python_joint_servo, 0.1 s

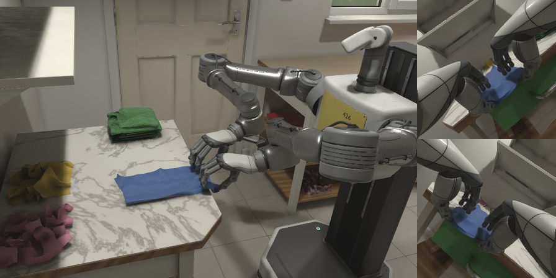R joints 82 53 -73 135 -159 84 -88, 576 -45 812, 53 13 -84, 81 21 54, 35, tips 14 24 134, 25 75 135, 6 75 135, -11 75 132. L joints 101 51 -94 134 -157 80 -71, 574 43 813, 53 -13 -84, -81 20 -54, 36, tips 14 -25 134, 25 -76 135, 7 -78 135, -11 -76 131. Torso joints 477. Base. Camera 893 872 1457, -30 -82 -49, -95 31 5
right.servo_j([1.439, 0.917, -1.279, 2.352, -2.772, 1.462, -1.542])
right.gripper.move(0.035)
right.move_thumb(0.014, 0.024, 0.134)
right.move_index(0.025, 0.075, 0.135)
right.move_middle(0.006, 0.075, 0.135)
right.move_ring(-0.011, 0.075, 0.132)
left.servo_j([1.762, 0.883, -1.635, 2.347, -2.749, 1.403, -1.232])
left.gripper.move(0.036)
left.move_thumb(0.014, -0.025, 0.134)
left.move_index(0.025, -0.076, 0.135)
left.move_middle(0.007, -0.078, 0.135)
left.move_ring(-0.011, -0.076, 0.131)
torso.move(0.477)
base.move(0.000, 0.000, 0.000)

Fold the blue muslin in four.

right.servo_j([1.441, 0.920, -1.277, 2.357, -2.767, 1.465, -1.542])
right.gripper.move(0.028)
right.move_thumb(0.015, 0.027, 0.134)
right.move_index(0.025, 0.070, 0.135)
right.move_middle(0.006, 0.071, 0.135)
right.move_ring(-0.011, 0.071, 0.132)
left.servo_j([1.764, 0.886, -1.634, 2.352, -2.745, 1.406, -1.231])
left.gripper.move(0.030)
left.move_thumb(0.014, -0.027, 0.134)
left.move_index(0.025, -0.072, 0.135)
left.move_middle(0.007, -0.073, 0.135)
left.move_ring(-0.011, -0.071, 0.131)
